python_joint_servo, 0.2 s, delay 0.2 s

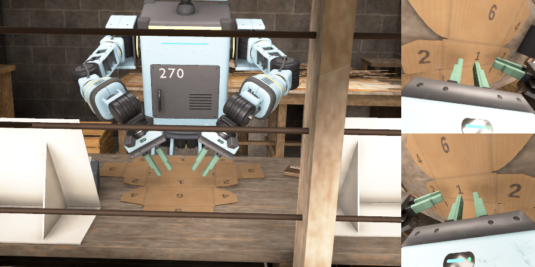R joints 90 15 -78 53 -82 69 -150, 611 -44 43, -2 51 -86, 1 -86 -51, 25. L joints 97 20 -95 58 113 -60 30, 609 64 42, 0 -51 -86, 2 -86 51, 25. Torso joints 468. Base. Camera 1903 64 491, -97 0 -26, 0 100 1
right.servo_j([1.569, 0.265, -1.360, 0.932, -1.432, 1.196, -2.615])
right.gripper.move(0.025)
left.servo_j([1.695, 0.341, -1.651, 1.004, 1.970, -1.042, 0.519])
left.gripper.move(0.025)
torso.move(0.468)
base.move(0.000, 0.000, 0.000)

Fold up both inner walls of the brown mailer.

right.servo_j([1.576, 0.225, -1.392, 0.894, -1.464, 1.200, -2.596])
left.servo_j([1.696, 0.308, -1.678, 0.985, 1.931, -1.039, 0.547])
